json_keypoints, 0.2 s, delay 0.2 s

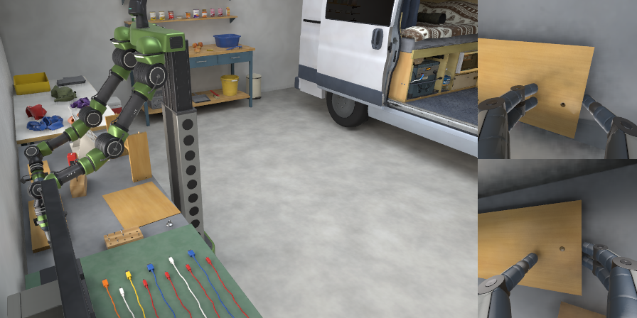R 642 8 28, 0 25 -97, -1 -97 -25, 65, tips 0 -39 146, 12 43 147, -12 43 146. L 645 379 29, 0 -25 -97, 0 97 -25, 65, tips 0 45 146, 12 -37 147, -12 -38 147. Base. Camera 580 1957 1045, -44 -79 -43, -87 49 -1
{"right": {"points": [641.7, -22.5, 143.6, 642.6, 48.9, 38.3, 641.7, -32.9, 16.8], "thumb": [0.0, -39.0, 145.5], "index": [11.5, 42.8, 146.7], "middle": [-11.5, 42.7, 146.4]}, "left": {"points": [644.6, 409.6, 144.7, 644.9, 420.4, 17.8, 644.6, 337.8, 39.5], "thumb": [0.0, 45.1, 145.7], "index": [11.5, -37.4, 146.6], "middle": [-11.5, -37.6, 146.6]}, "base": [0.0, 0.0, 0.000]}

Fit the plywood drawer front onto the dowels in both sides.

{"right": {"points": [641.5, -12.7, 142.9, 642.2, 53.9, 36.5, 641.6, -17.2, 17.5], "thumb": [0.0, -38.8, 145.4], "index": [11.5, 30.3, 145.5], "middle": [-11.5, 30.3, 146.2]}, "left": {"points": [644.7, 400.1, 143.4, 644.6, 405.1, 17.8, 644.3, 332.8, 37.2], "thumb": [0.0, 30.1, 144.9], "index": [11.5, -37.6, 146.5], "middle": [-11.5, -37.2, 146.3]}, "base": [0.2, -0.1, 0.000]}
